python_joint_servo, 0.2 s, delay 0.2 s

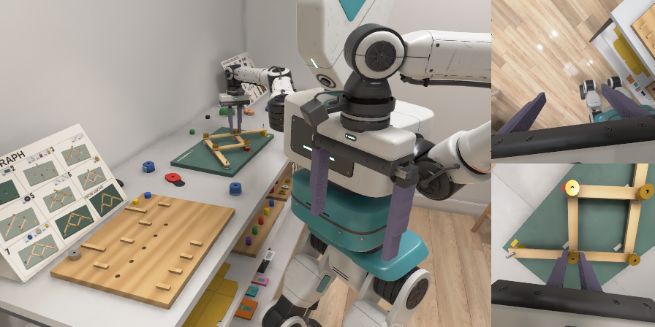R joints 83 131 -94 47 -80 87 -153, -132 -787 848, 0 0 -100, 93 -37 0, 25. L joints -9 138 37 105 -39 93 -143, 349 268 1107, 0 0 -100, 0 -100 0, 128. Torso joints 275. Base. Camera 749 570 1442, -51 -74 -43, -82 57 -2
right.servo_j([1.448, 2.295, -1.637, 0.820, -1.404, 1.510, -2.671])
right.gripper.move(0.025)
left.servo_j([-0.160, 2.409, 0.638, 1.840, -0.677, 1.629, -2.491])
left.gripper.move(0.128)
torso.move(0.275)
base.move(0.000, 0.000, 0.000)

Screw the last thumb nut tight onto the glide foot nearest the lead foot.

right.servo_j([1.411, 2.298, -1.654, 0.826, -1.356, 1.493, -1.965])
right.gripper.move(0.000)
left.servo_j([-0.158, 2.411, 0.640, 1.833, -0.674, 1.636, -2.494])
torso.move(0.272)
